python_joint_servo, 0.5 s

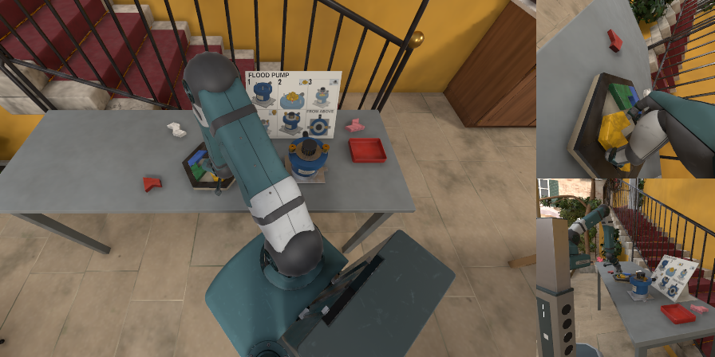R joints 9 47 126 -37 -36, 537 -80 56, 13 -38 -92, 94 33 0, 40, tips 16 10 124, 16 84 125, 6 45 63. Torso joints 715. Base. Head -41 57. Camera -8 127 853, 40 -36 -84, -66 -75 0
arm.servo_j([0.150, 0.826, 2.207, -0.640, -0.624])
arm.gripper.move(0.040)
arm.move_thumb(0.016, 0.010, 0.124)
arm.move_index(0.016, 0.084, 0.125)
arm.move_middle(0.006, 0.045, 0.063)
torso.move(0.715)
base.move(0.000, 0.000, 0.000)
head.move(-0.724, 1.001)

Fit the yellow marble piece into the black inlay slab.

arm.servo_j([0.152, 0.856, 2.195, -0.660, -0.626])
arm.gripper.move(0.024)
arm.move_thumb(0.016, 0.024, 0.123)
arm.move_index(0.016, 0.071, 0.124)
arm.move_middle(0.006, 0.045, 0.062)
head.move(-0.721, 1.001)
